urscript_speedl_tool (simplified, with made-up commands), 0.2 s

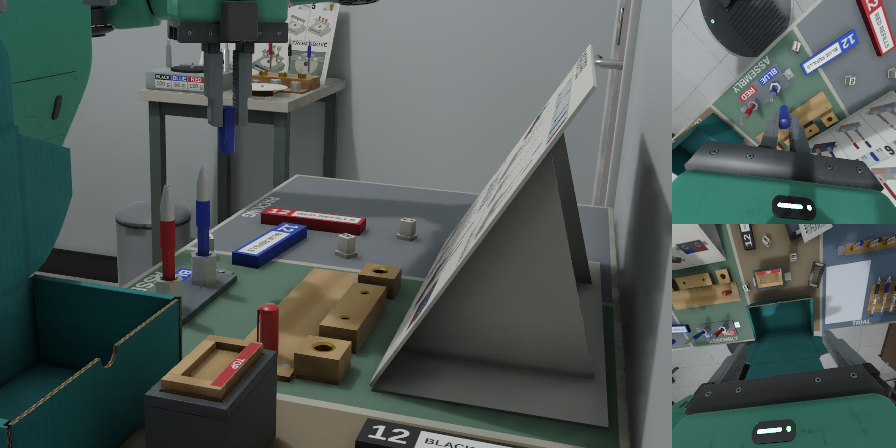R -171 16 528, 0 100 0, -24 0 -97, 110. L -106 144 869, 0 100 1, 91 0 42, 15. Camera 1156, 1 28 96, 100 -4 0

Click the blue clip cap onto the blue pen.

right: speedl(in_tool([0.000, 0.000, 0.000, 0.00, 0.00, 0.00]), a=5)
right: rq_move(0)
left: speedl(in_tool([0.018, -0.073, 0.009, -0.01, -0.01, 1.21]), a=5)
left: rq_move(255)
